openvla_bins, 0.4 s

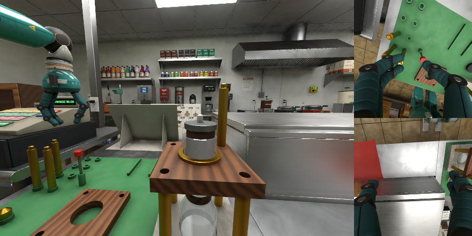R 342 -103 137, 0 99 13, -100 -1 8, 126, tips 0 -75 146, 12 74 147, -12 74 147. L -356 6 382, 1 99 13, 96 -5 27, 34, tips 0 26 146, 12 -25 147, -12 -25 147. Base. Head 5 7. Camera 276, 0 -99 -13

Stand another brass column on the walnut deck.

128 128 128 128 128 128 255 128 128 128 128 128 128 128 128 128 82 153 145 128 145 130 69 128 128 128 128 128 128 128 128 128 128 128 128 128 128
